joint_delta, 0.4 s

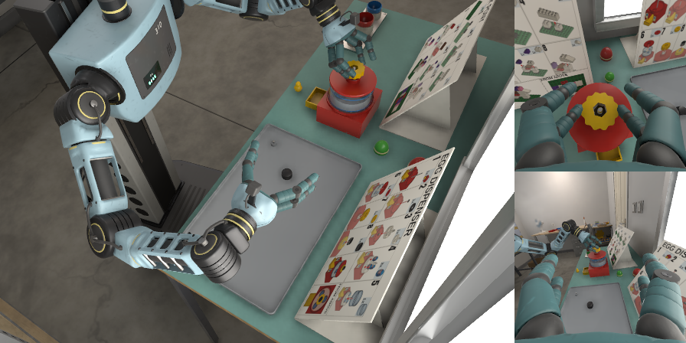R joints 39 45 -4 84 -54 83 -141, 532 -243 330, 21 98 -7, 97 -21 -13, 112, tips 19 -66 131, 19 66 131, -19 66 131, -19 -66 131. L joints 37 38 -19 111 50 -81 98, 590 201 203, 65 -32 -69, -44 -90 0, 64, tips 19 40 131, 19 -40 131, -19 -33 132, -19 32 132. Torso joints 652. Base. Camera 704 -698 1061, -25 49 -83, 94 34 -7

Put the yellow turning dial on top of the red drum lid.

L490502501502497508498501i500500500m500512498r500488498 B500500500
